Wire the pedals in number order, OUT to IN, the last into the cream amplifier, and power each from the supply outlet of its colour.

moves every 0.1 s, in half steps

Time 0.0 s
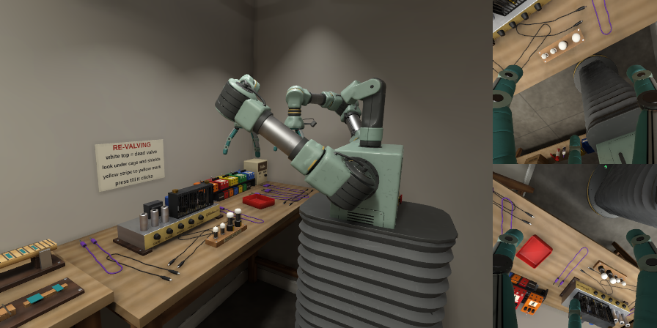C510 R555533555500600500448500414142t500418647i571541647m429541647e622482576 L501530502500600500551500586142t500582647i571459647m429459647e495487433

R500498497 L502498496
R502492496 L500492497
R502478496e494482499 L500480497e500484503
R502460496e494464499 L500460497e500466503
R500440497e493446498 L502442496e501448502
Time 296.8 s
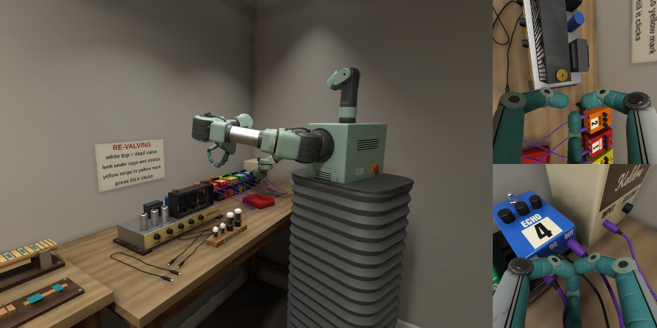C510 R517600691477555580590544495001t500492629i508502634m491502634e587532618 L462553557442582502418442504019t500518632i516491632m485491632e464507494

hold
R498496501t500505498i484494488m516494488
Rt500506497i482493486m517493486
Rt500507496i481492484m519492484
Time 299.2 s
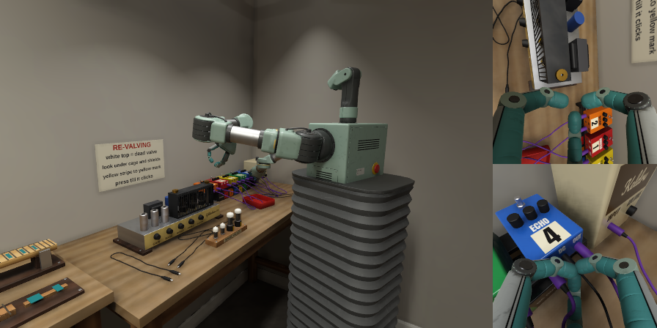C510 R514598691478556580590544495000t500495629i508504634m491504634e584534616 L462553557442582502418442504019t500518632i516491632m485491632e464508494

R505496494
hold
hold
Rt500511491
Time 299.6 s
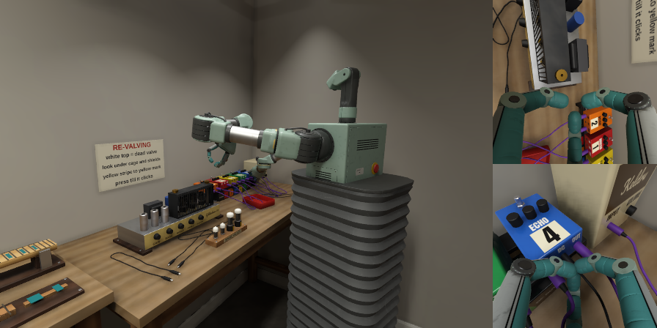C510 R515598691478555580590544495000t500494630i508503635m491503635e585533617 L462553557442582502418442504019t500518632i516491632m485491632e464507494

hold
hold
hold
hold
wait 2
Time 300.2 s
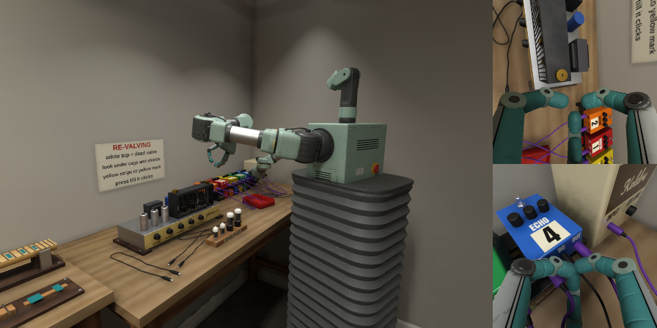C510 R515598691477555580590544495000t500494630i508503635m492503635e585533617 L462553557442582502418442504019t500518632i516491632m485491632e464507494

hold
hold
hold
hold
hold
hold
Ri474487475
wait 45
Rt500511491i475488476
R503498498t500506495i482492484m518492484
Rt500497500i496500493m504500493
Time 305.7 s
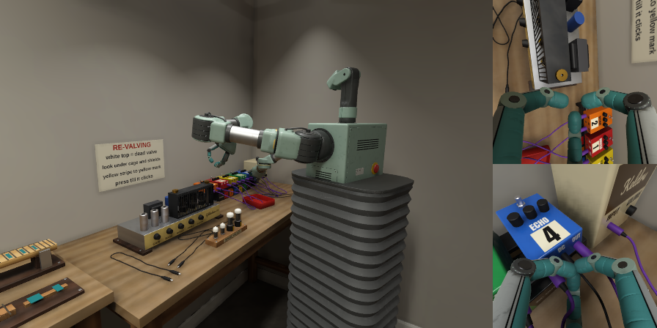C510 R515598691477555580590544495000t500494630i508503635m492503635e585533617 L462553557442582502418442504019t500518632i516491632m485491632e464507494

R506498495t500491503i505505498m495505498
R510496493t500491503i506506498m494506498
R514496489m494506500
R516494491m495504500
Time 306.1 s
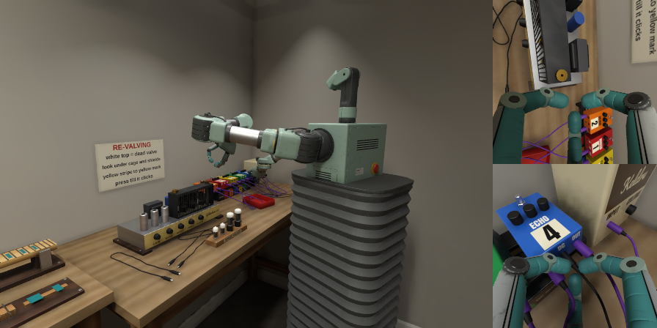C510 R515598690477555580590544495014t500485633i513508632m487508632e586532617 L462553557442582502418442504019t500518632i516491632m485491632e464507494

R516492491m496502500
R517484490e502482506
R520476487m500499501
R528464484
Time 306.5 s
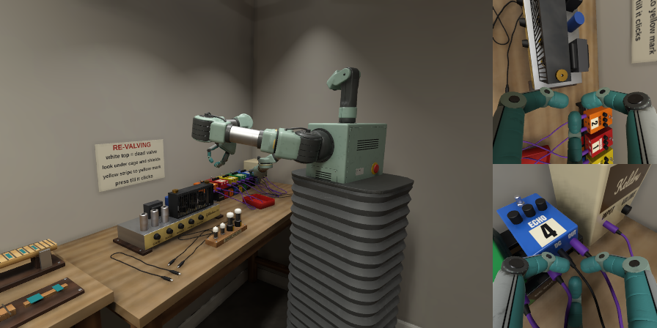C510 R517597689477555580590544495018t500484633i514509632m484510632e588528619 L462553557442582502418442504019t500518632i516491632m485491632e464507494

R534452479i499499500m502498500
R538434477
R536418478
R530402483
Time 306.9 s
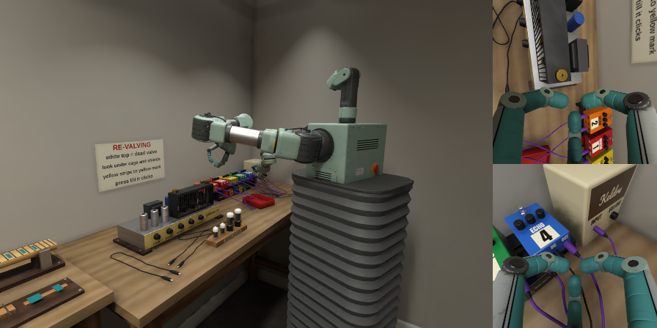C510 R522588686477555580590544495016t500484633i514508632m485508632e594517623 L462553557442582502418442504019t500518632i516491632m485491632e464507494

R523388488
R513372490
R508364494
R505368496e515420486
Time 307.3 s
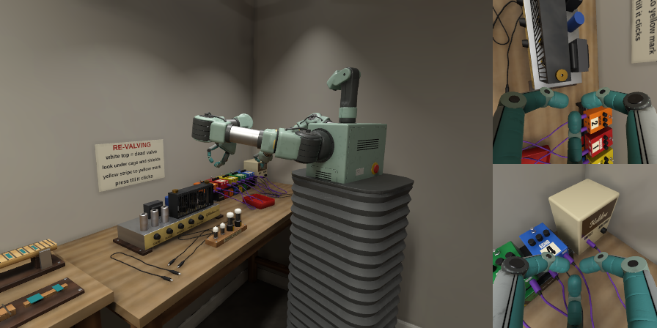C510 R525569684477555580590544495016t500484633i514508632m486508632e599502623 L462553557442582502418442504019t500518632i516491632m485491632e464507494

R504382499
R504408499
R504434499
R504462499
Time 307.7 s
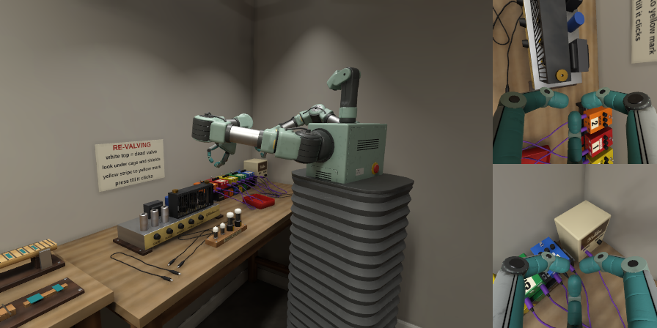C510 R525553684477555580590544495016t500484633i514508632m486508632e602491621 L462553557442582502418442504019t500518632i516491632m485491632e464507494

hold
hold
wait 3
R502498496
R501502494497498500500
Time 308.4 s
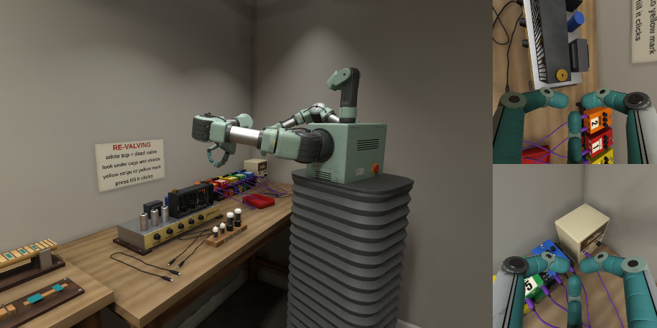C510 R525550684477555580590544495016t500484633i514508632m486508632e602490621 L462553557442582502418442504019t500518632i516491632m485491632e464507494

R500504493496498501500
R500508490491498502500e496506501
R500512487490498503500e496506501
R498514484487496502500e497502500
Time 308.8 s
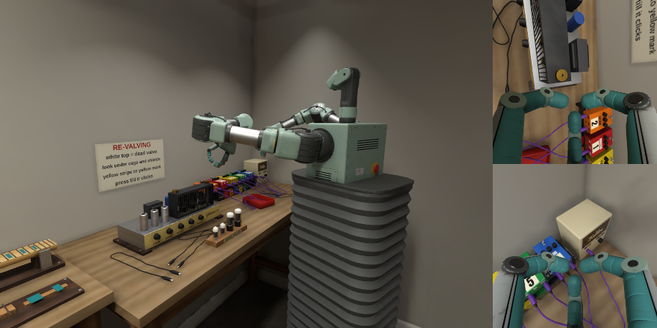C510 R524552683476558578590544494016t500484633i514508632m486508632e602490621 L462553557442582502418442504019t500518632i516491632m485491632e464507494

R497516480482494503500e498504501
R495518476481494504500e500502500
R494518472478494507500e502506503
R490520467476492508500e502506503
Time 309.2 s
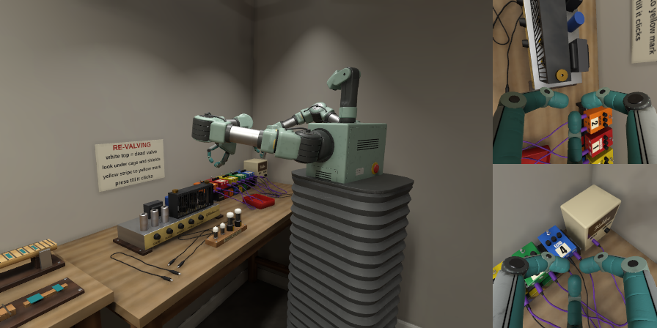C510 R523556679473565571589545492016t500484633i513508632m486508632e603490621 L462553557442582502418442504019t500518632i516491632m485491632e464507494

R488518464474492509500e502506503
R486518461473490510500e502504503
R483516458470490513500e502504503
R478512454468490517500e505504504
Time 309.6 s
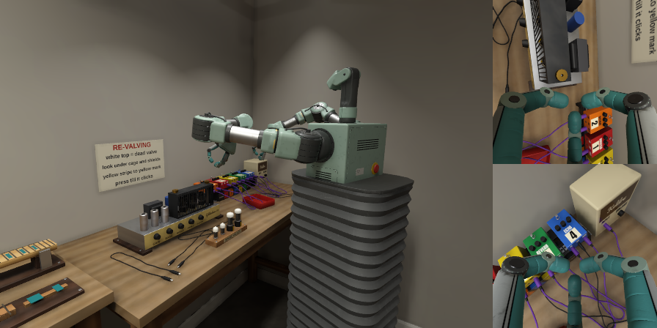C510 R520559673466573558587549490016t500484633i513508632m486508632e604489621 L462553557442582502418442504019t500518632i516491632m485491632e464507494

R476508451467490520500e505504504
R472502449467492522500e505504504
R469494448466492525500e506504505
R466488448466492528500e506504505
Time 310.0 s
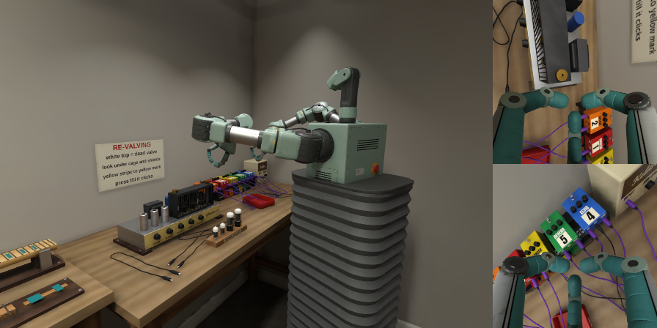C510 R515561665454578542581556484016t500484633i513508632m486508632e606488622 L462553557442582502418442504019t500518632i516491632m485491632e464507494

R463478450467492532500e509504506
R461470452466494535500e509504506
R459460456467498540500e509504506
R460448463467500542500e512504506
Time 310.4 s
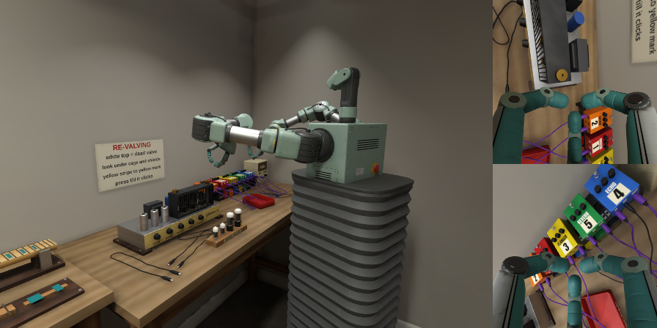C510 R507557656439575526570566475016t500484633i513508632m486508632e608487622 L462553557442582502418442504019t500518632i516491632m485491632e464507494

R460440470469504546500e512504506
R462430479470506547500e512504506
R464424489472510549500e510506507
R470418503473516550500e513508508
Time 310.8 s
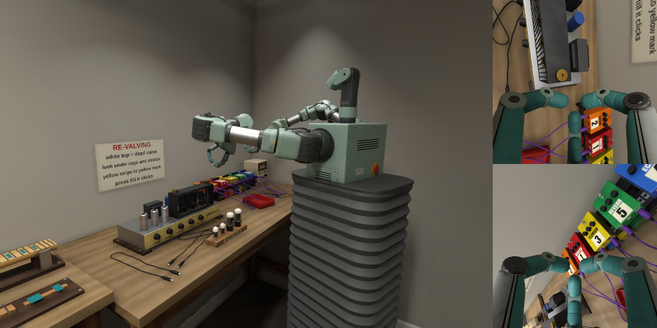C510 R500546652422560516551577461016t500484633i513508632m486508632e610486622 L462553557442582502418442504019t500518632i516491632m485491632e464507494

R475412516474520549500e513508508
R483410528476526551500
R493408540477530550500
R502412553479534548500e513506508
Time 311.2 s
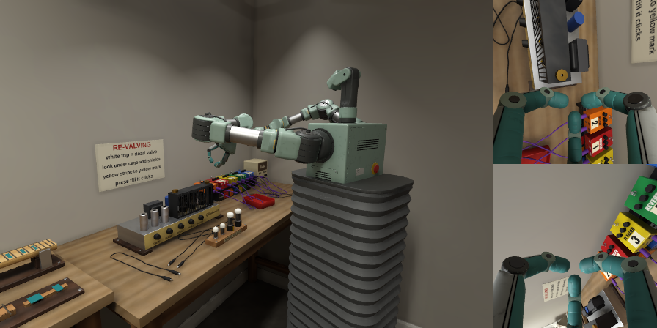C510 R496532656410539520523580445016t500484633i513508632m486508632e613485623 L462553557442582502418442504019t500518632i516491632m485491632e464507494

R514416565481538544500e513506508
R526422575481544542500e513506508
R538432584482548539500e515506506
R550444587481552534500e512506506
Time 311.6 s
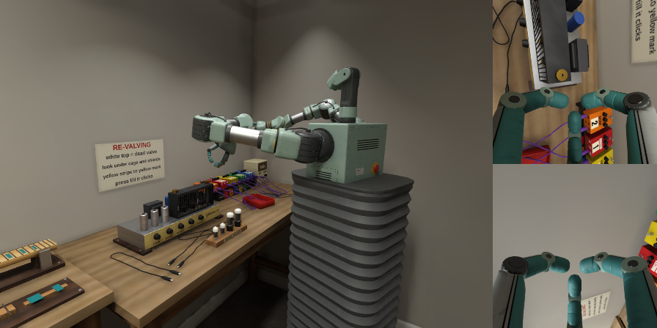C510 R498518669410520538490575435016t500484633i513508632m486508632e616484624 L462553557442582502418442504019t500518632i516491632m485491632e464507494

R561456592480554530500e511504504
R573468590480558523500e510502503
R582482589479558518500e510502503
R590496583477560512500e510502503
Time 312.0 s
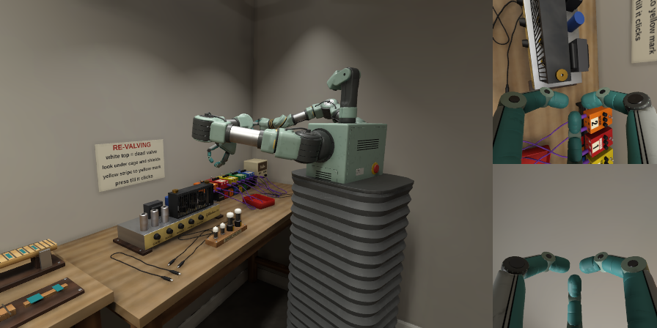C510 R509512684423513562459564435016t500484633i513508632m486508632e619484624 L462553557442582502418442504019t500518632i516491632m485491632e464507494

R598510577474558509500e508502504
R602522566472558503500e506498501
R606532555470556497500e506498501
R608542541470554493500e506498501
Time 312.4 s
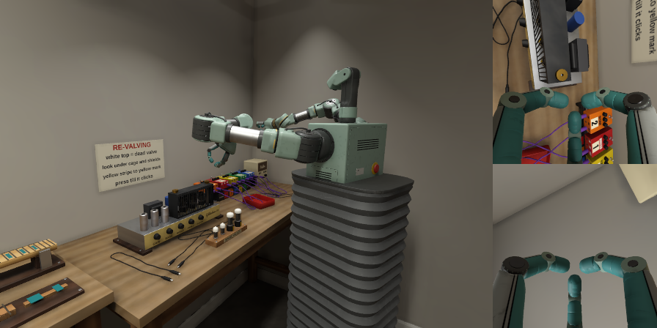C510 R525515697446522581437553443016t500484633i513508632m486508632e622483625 L462553557442582502418442504019t500518632i516491632m485491632e464507494

R609548528467552490500e508500501
R606554515465548486500e506500501
R602558503464544485500e506502501
R598560491461540482500e504502502
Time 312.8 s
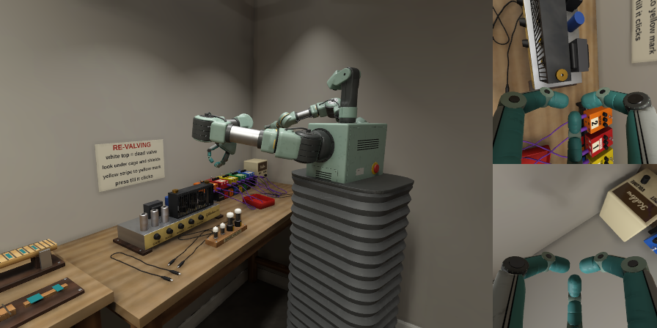C510 R543524701471540587426548453016t500484633i513508632m486508632e625483625 L462553557442582502418442504019t500518632i516491632m485491632e464507494

R596560481460536480500e504502502
R588556471459532478500e504502502
R584554462459528478500
R575550454457526480500
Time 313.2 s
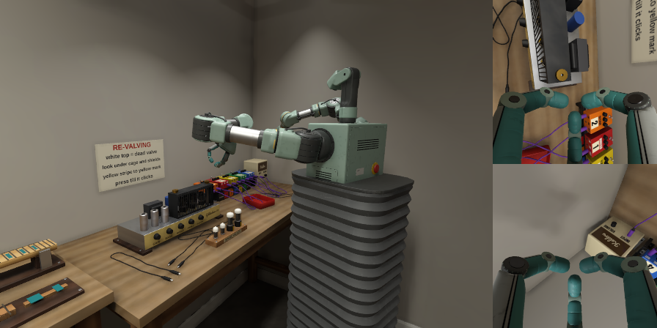C510 R558535698493561579423547457016t500484633i513508632m486508632e627482625 L462553557442582502418442504019t500518632i516491632m485491632e464507494

R570546447457522480500
R564542445458518481500
R557538442461514482500
R551532442461510482500
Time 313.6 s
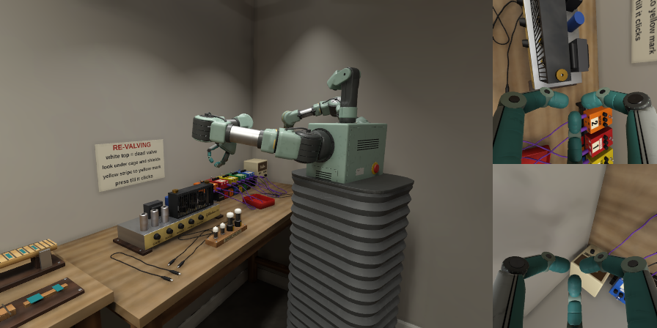C510 R570543689508577563423545455016t500484633i513508632m486508632e628481625 L462553557442582502418442504019t500518632i516491632m485491632e464507494

R547526442462508483500e504508505
R542522443464506485500
R536518445468504487500
R533514448469502488500
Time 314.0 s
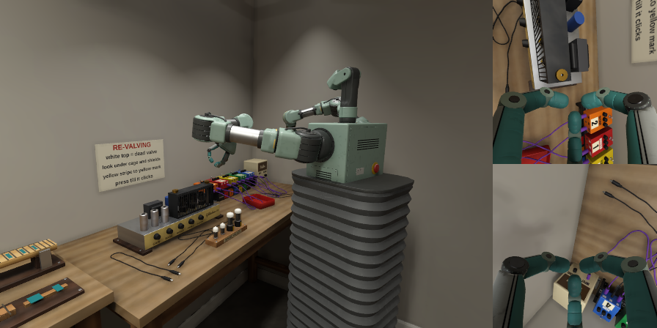C510 R577548680518587546425542448016t500484633i513508632m486508632e630481625 L462553557442582502418442504019t500518632i516491632m485491632e464507494

R528510451472502489500
R526506455473500490500
R523504460477500492500
R519502466480500493500
